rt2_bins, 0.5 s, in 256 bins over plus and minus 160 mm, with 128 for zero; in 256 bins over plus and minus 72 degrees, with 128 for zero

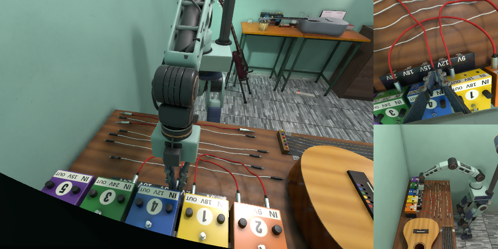R 679 -18 107, 12 -1 -99, 9 100 0, 13. Base. Camera 909 25 545, -72 -6 -69, -9 100 1

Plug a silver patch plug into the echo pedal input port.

0 128 128 128 128 128 128 255 128 128 128
